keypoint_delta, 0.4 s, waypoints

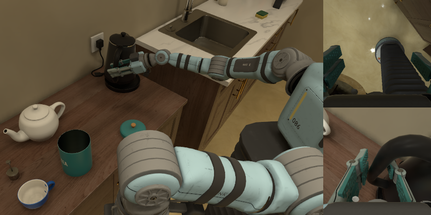R -125 691 994, -89 44 10, 0 -23 97, 34. L 16 466 166, 0 100 0, -18 0 98, 120. Camera 1704, 8 67 74, 99 -12 0

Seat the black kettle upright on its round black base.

R503495497499493540499506472 L502499500500500500500500500
